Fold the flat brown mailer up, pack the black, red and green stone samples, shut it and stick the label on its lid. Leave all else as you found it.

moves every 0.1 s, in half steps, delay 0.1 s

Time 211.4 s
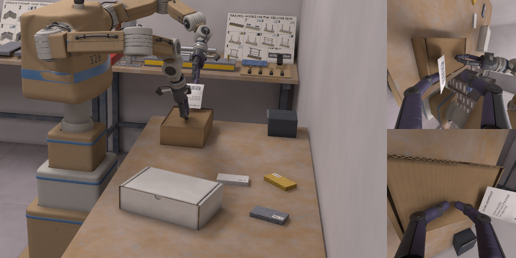C520 R502670773523589539509459591009t500488644i500514647e461590701 L509648811487564424489423437040t500528646i500472647e472584897

R497498500
R497480500t500492503
R500472510
R502476527t500499500e501472528 L497500498
R504492538t500504499 Li500500499
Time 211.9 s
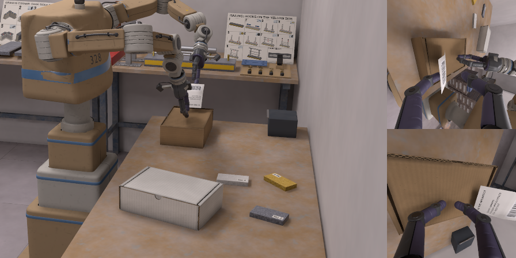C520 R502666777523589539508458591016t500481647i500514647e461587703 L509648811487564424489423437039t500528646i500473647e472584898

R506504542
R503520530t500503499
R499534512 Li500499500
R498530499
R498516496
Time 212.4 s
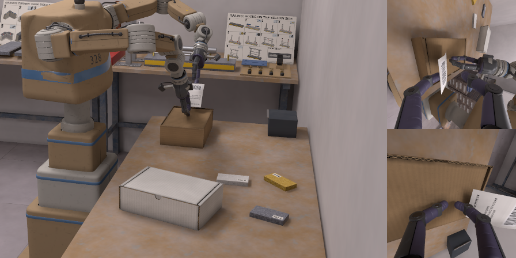C520 R503670783523589539509458591009t500488645i500514647e462591710 L509648811487564424489423437039t500528646i500472646e472584897

R498510499
Rt500496502
Rt500495502
Rt500494503 Li500499501
Rt500493503
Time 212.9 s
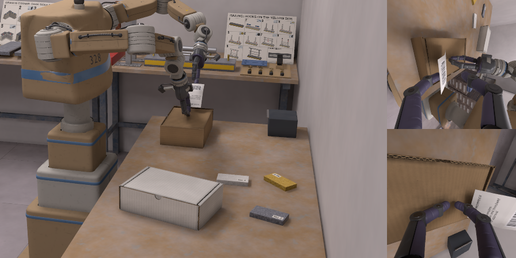C520 R503670783523589539509459591008t500489644i500514647e463591710 L509648811487564424489423437040t500528646i500472646e472584897

hold
R497494500t500492503
R497474500t500491504i500501500
R495456484t500479502i500513500 Li500501500
R490448460t500487499i500514500
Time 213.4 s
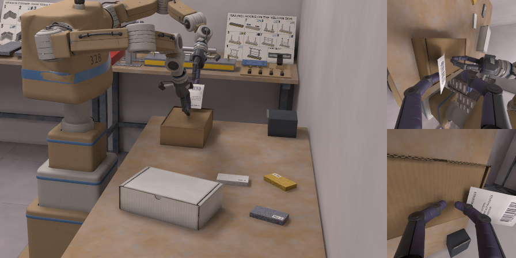C520 R503665782523589539508458591023t500477648i500516647e462587708 L509648812487564424489423437040t500528646i500471647e472584897

R487450438t500494498e481450445
R483454420 Li500501499
R482456408t500502499
R482458408
R482460408
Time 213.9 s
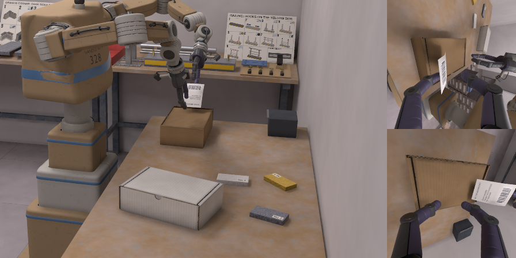C520 R499652761523589539508458590040t500471646i500528647e454578688 L509648811487564424489423437039t500528646i500473646e472584897

R482458408 Li500499500
R487470435
R493488470
hold
hold
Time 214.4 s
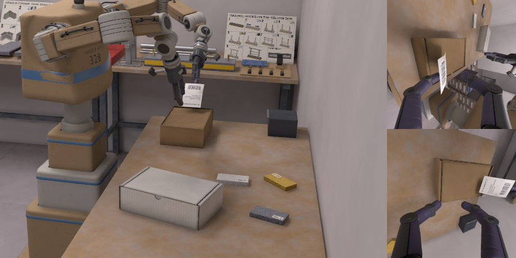C520 R497645747523589539508458590040t500472646i500528647e447576677 L509648811487564424489423437039t500528646i500472646e472584898

hold
Li500500501
hold
L497500498
hold
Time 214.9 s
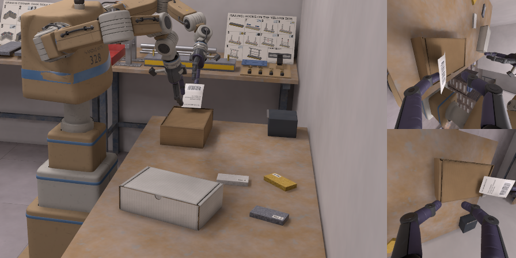C520 R497645747523589539508458591040t500472646i500528647e447575677 L509648811487564424489423437040t500528646i500472647e472584897

hold
hold
L498502499
R497504500500496497500t500504500i500495500 L497502490i500500499
R498506499498478489500e494492495 L493502460
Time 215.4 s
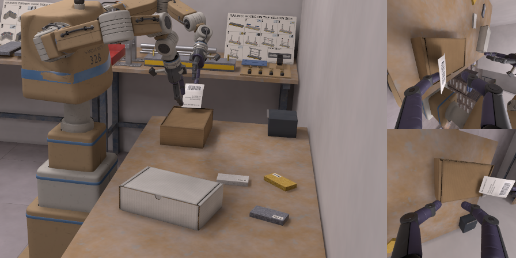C520 R497645747523589539507458591038t500472646i500527647e447576677 L509648810487564424489423437040t500528646i500472647e472584897

R498510499500462480500t500504500i500495500 L488502430
R498510499501454476500t500504500i500495500 L483504417
R500510497499454474500t500501500i500498499 L483502417
R498510499499454474500t500509497i500485495 L484502418
R497510500498454476500t500501500i500499500 L486506426
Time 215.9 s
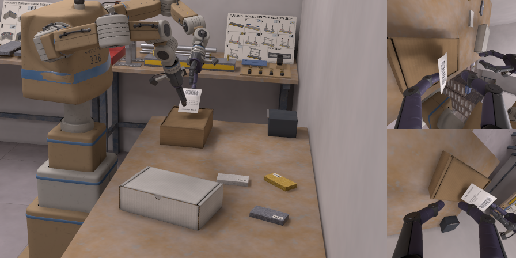C520 R497647748524584548462463585023t500479645i500518645e445579672 L505648789486564425489423437040t500528646i500472646e480585885

R499510502498454476500t500507498i500489497e495498494 L489520449
R500510500499454474500t500498502i500506502e493498492 L494530475501500498500
R502510501499454474500e496502495 L497534500507500498500
R500510503499454474500e498500499 L500532513511500498500i500500501
R499510504499452474500 L501530516514500498500
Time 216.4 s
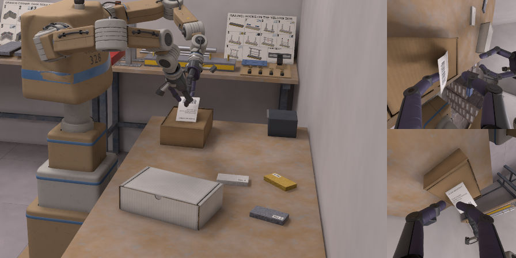C520 R498650748520580557423477559022t500480646i500519646e444580671 L504655784487568428488426433040t500528646i500472646e483587879

R499510504499452474500 L499532512515500496500
R499512504499454474500 L500530507515500496500
R500516507498456476500 L500528503518500496500
R503526520499464482500 L498526499521500496500
R507540538500474487500 L497522498521500496500
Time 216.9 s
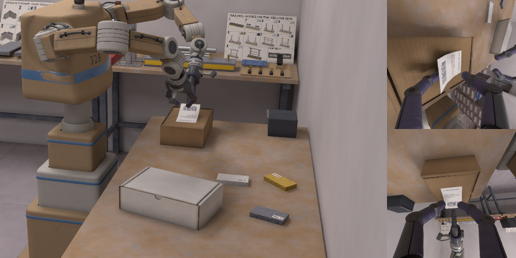C520 R498654751512577563403497523023t500480646i500520646e447583673 L505663785489579439486438423040t500528646i500472647e484585872

R509558557499488492500 Li500500499
R509560564 L497504500
R503536542
R501512516
R497502500
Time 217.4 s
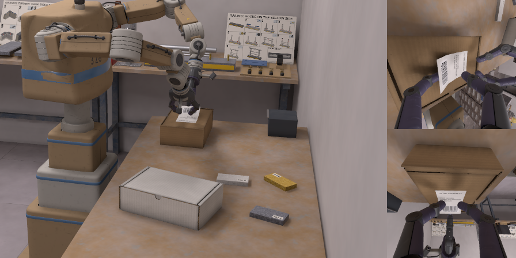C520 R500664762511577563401500517023t500480646i500520646e454590682 L505665785490582443486442419039t500528646i500472646e485584869

hold
hold
hold
R501516521
R505530539
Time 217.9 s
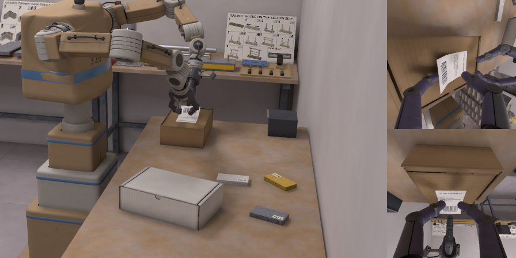C520 R500665764511577563402500517023t500480646i500520646e455591683 L505665785490582443486442419040t500528646i500472646e485584869

R505538534
R501540516 Li500500501
R498528503
R496518499
Rt500498501
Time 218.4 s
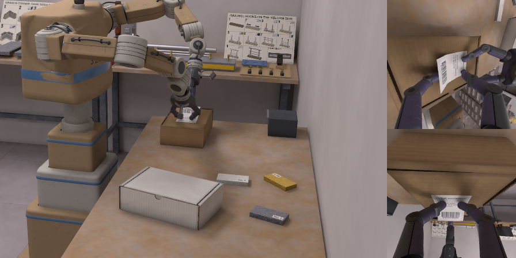C520 R502671768512576564402501518022t500482645i500520646e457595687 L505665785490582443486442419040t500528646i500472647e485584869

Rt500497501
hold
Rt500496501
Rt500496502
R496512499t500495502 Li500501499
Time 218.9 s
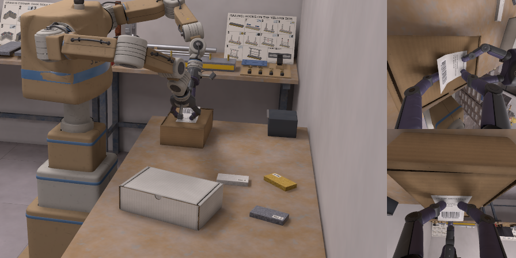C520 R502671768512576564402501518022t500481645i500520646e457595687 L505665785490582443486442419040t500528646i500472647e485584869

R496498499
R496482502t500495503
R500478517t500496502e505470514
R502484534t500501499 Li500499500
R504496541t500503498
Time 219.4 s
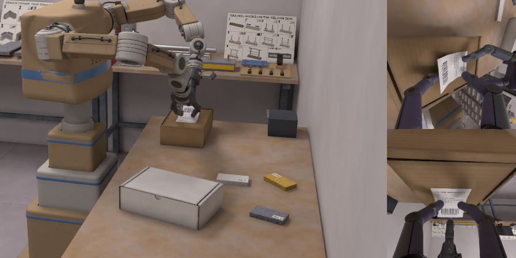C520 R502668772511577563402500517027t500477647i500520646e458592690 L505665785490582443486442419039t500528646i500473646e485584869

R505508536t500503499
R501522521
R500530507
R497524500
R497520498
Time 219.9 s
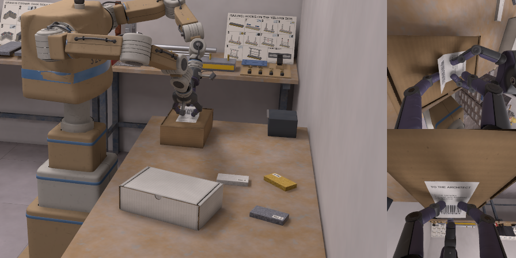C520 R503671778512576564402501517023t500481646i500520646e460595695 L505665785490582443486442420040t500528646i500471647e485584869

hold
Rt500498501
Rt500497501
hold
Rt500496502
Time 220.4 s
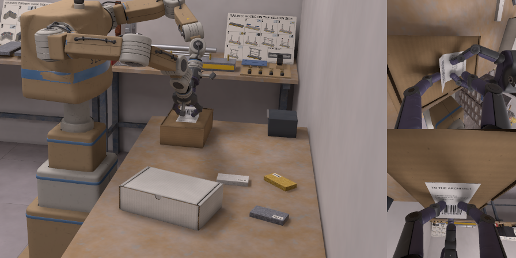C520 R504671778512576564402502517022t500481645i500520646e460596695 L505665785490582443486442420040t500528646i500472646e485584869

hold
Rt500496502
Rt500495502
hold
L499502504
Rt500494503 L500502507
L500502510
L500504510
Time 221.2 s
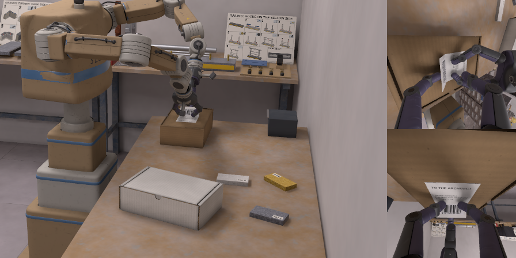C520 R503671778513576564402502517022t500481646i500520646e460596695 L505665787490582443486442419040t500528646i500472646e485584870

Rt500493502 L500504510
R495518496 L500502510
L500502507
R495518496499500504500t500493503
Rt500493503
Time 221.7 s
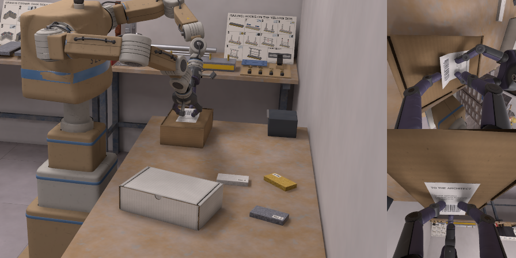C520 R503671778512576564402501517023t500481645i500520646e460596694 L505665789490582443486442420040t500528646i500472646e484584872

hold
Rt500492503
hold
L500502500
Rt500492503 L502502501
hold
Rt500491502
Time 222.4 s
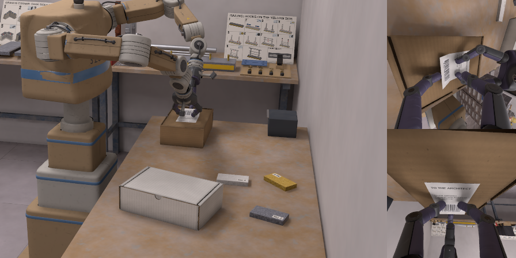C520 R503671778512576564402501517023t500480646i500520646e460596694 L505665789490582443486442419040t500528646i500472646e484584872

hold
hold
Rt500491503 L500502510
L502500524
L503496535
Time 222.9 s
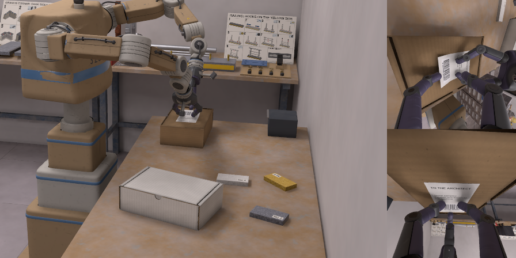C520 R503671778512576564401501517023t500480645i500520646e460596694 L506665790490582443486442419040t500528646i500472646e484584874

L506492542e485476529
R497518498t500491503 L509476552e481472535
L510454560e474476551
L509438564
L509434564
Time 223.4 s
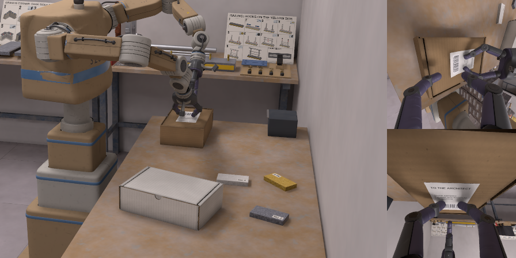C520 R503671778512576564402501517023t500480646i500520646e460596694 L508657804490582443486442420040t500528646i500472646e478579885

L508436562
L509446554
L505468534
hold
hold
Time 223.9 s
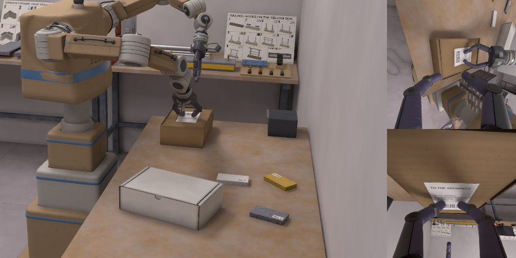C520 R503671778512576564402501517024t500480646i500520646e460596694 L510644817490582443486442420040t500528646i500472646e472574892

hold
hold
R497500498
R497484500
R501478518t500494502
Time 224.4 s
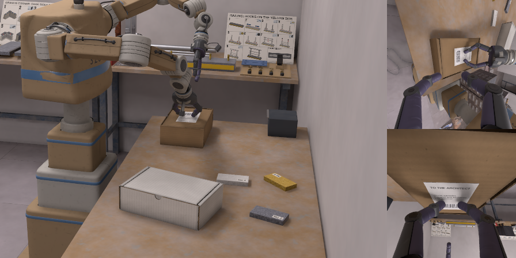C520 R503670777512576563402500518029t500474648i500520646e460595695 L510644817490582443486442420040t500528646i500472646e472574892

R501482536t500504499
R503496540t500507498 L496500499
R505510536t500507498
R501524521
R498530506
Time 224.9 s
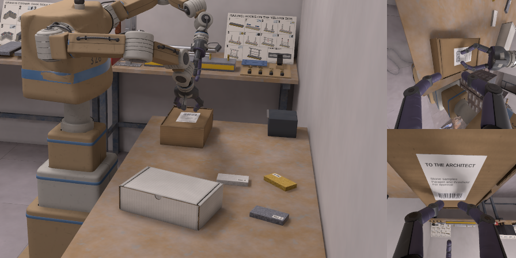C520 R505669787511577563401499517025t500478647i500520646e462596703 L510644817490582443486442420040t500528646i500472646e472574892

R498522499
R495516496
Rt500499500
hold
hold
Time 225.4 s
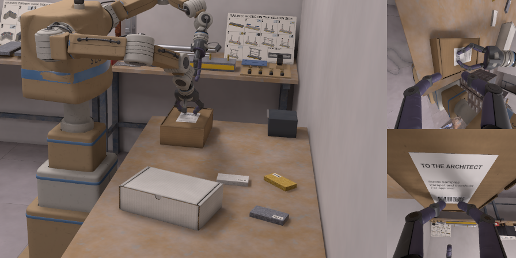C520 R505671787512576564402501517023t500480645i500520646e462597703 L510644817490582443486442420040t500528646i500472646e472574892

hold
Rt500498501
R495512496
R495498496t500498502
R494482491
R491474463
R484480432t500501499e482462444
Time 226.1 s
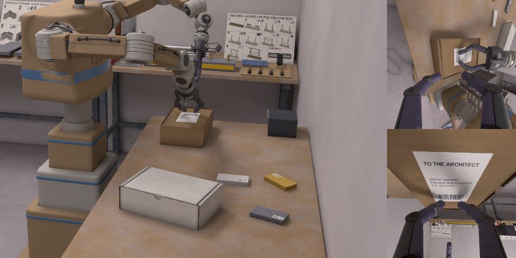C520 R504668784511577563402500518025t500478647i500520646e461595699 L511644817490582443486442420040t500528646i500472646e472574892

R481496415t500501499e478472433
R483512417
R489528449
R495534481
R498526499
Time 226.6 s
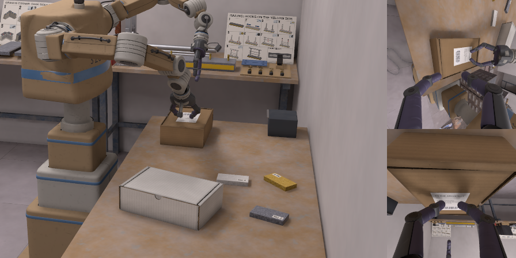C520 R501671768511576564402500517023t500480646i500520646e457594687 L510644817490582443486442419040t500528646i500472646e472573892

hold
R496514499
hold
Rt500498502
Rt500497502
hold
Rt500496502
hold
Rt500495502
hold
Rt500495502
R496512499t500494502 Lt500507500i500494500
R496494499 Lt500510500i500490500
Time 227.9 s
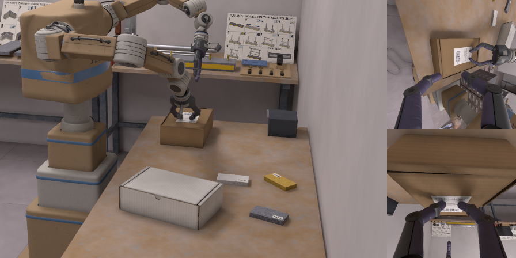C520 R502671768512576564402501517022t500481645i500520646e457595687 L510644817490582443486442420040t500528646i500472646e472573892

R495474494t500487502i500506500
R494446478t500484500i500513500
R490432457t500497499i500506500
R488432440t500492499i500513500 Lt500501500
R486438432497498500500t500495499
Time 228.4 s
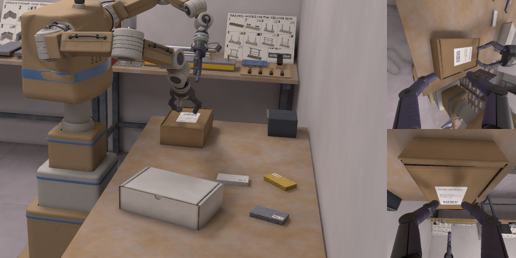C520 R501661763511577563402500518046t500466647i500529646e454588682 L511644817490582443486442420059t500538646i500463646e472573892

R484450425494498501500
R484458418493500502500
R484464415492500504500e459454471
R485466421492498501500
R489480452494498501500
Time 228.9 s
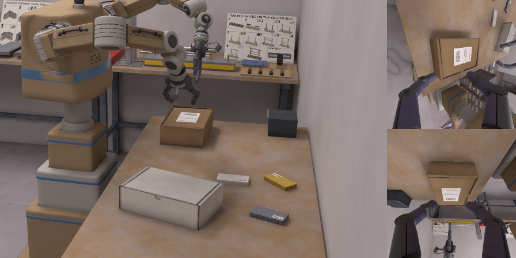C520 R497646740511580559402500518060t500461646i500538646e440576668 L510644817490582443486442420059t500539646i500462646e472574892

R493494482
hold
R499502502
hold
hold
